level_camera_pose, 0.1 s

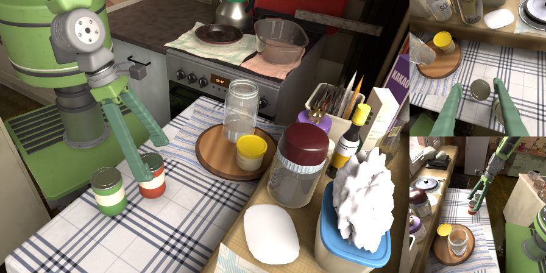R -112 523 537, 36 93 -7, -20 0 -98, 103. Camera 1397, 2 65 76, 100 -3 0
R472631384536593493480500402103

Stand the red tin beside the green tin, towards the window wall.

R472639384536593493480500402103
